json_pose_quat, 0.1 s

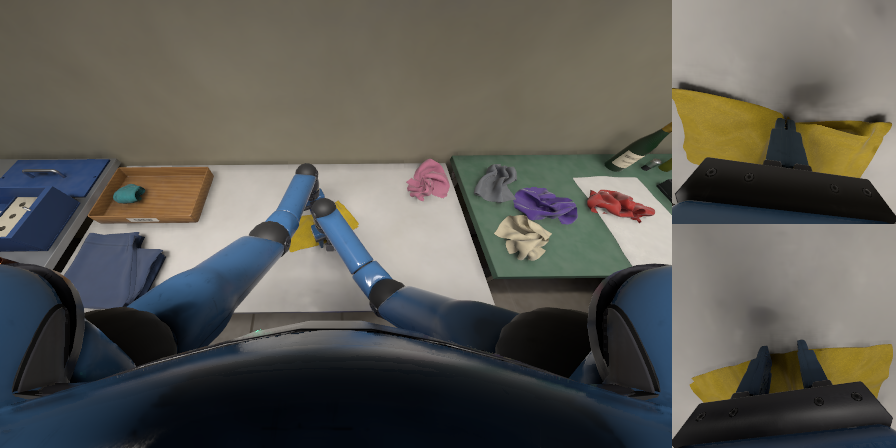R 480 37 19, -1 -1 -100, -38 93 0, 38. L 606 88 15, -14 -6 -99, 38 -92 0, 2. Base. Head 0 60. Camera 96 0 826, 50 0 -87, 0 -100 0
{"right": {"position": [0.480, 0.037, 0.019], "rotation": [0.007, 0.193, -0.981, 0.002], "gripper": 0.038}, "left": {"position": [0.606, 0.088, 0.015], "rotation": [0.016, 0.978, 0.194, -0.074], "gripper": 0.002}, "base": [0.000, 0.000, 0.000], "head": [0.001, 1.048]}

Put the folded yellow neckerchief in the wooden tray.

{"right": {"position": [0.480, 0.037, 0.016], "rotation": [0.016, 0.193, -0.981, 0.000]}, "left": {"position": [0.605, 0.089, 0.014], "rotation": [0.015, 0.978, 0.194, -0.075], "gripper": 0.000}}
